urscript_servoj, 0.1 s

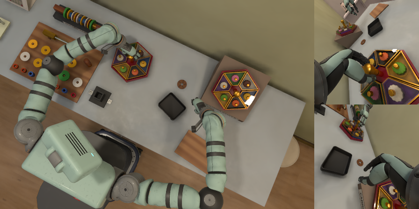R joints 113 96 -103 103 137 -51 -16, 543 -327 152, 0 1 -100, 70 72 0, 10, tips 12 23 104, 13 56 105, 5 36 62. L joints 88 39 -52 63 125 -88 -20, 637 70 100, -1 3 -100, -12 99 3, 37, tips 13 -15 105, 18 -64 105, 3 -64 106. Torso joints 150. Base. Camera 302 -224 1279, 15 5 -99, 46 -89 2
servoj([1.9655, 1.6814, -1.7922, 1.7931, 2.3936, -0.8981, -0.2737]) # right
rq_move(222) # right
set_thumb([0.012, 0.023, 0.104]) # right
set_index([0.013, 0.056, 0.105]) # right
set_middle([0.005, 0.036, 0.062]) # right
servoj([1.5280, 0.6758, -0.9115, 1.0947, 2.1877, -1.5371, -0.3535]) # left
rq_move(139) # left
set_thumb([0.013, -0.015, 0.105]) # left
set_index([0.018, -0.064, 0.105]) # left
set_middle([0.003, -0.064, 0.106]) # left
set_torso([0.150])
set_base([0.000, 0.000, 0.0000])

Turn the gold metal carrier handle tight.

servoj([1.9605, 1.6786, -1.7939, 1.7893, 2.3951, -0.8941, -0.2799]) # right
rq_move(221) # right
set_thumb([0.013, 0.023, 0.104]) # right
servoj([1.5317, 0.8087, -1.0483, 1.3852, 1.8348, -1.2234, 0.2402]) # left
set_thumb([0.012, -0.015, 0.105]) # left
set_middle([0.004, -0.064, 0.105]) # left
set_torso([0.151])
set_base([0.000, 0.000, 0.0003])
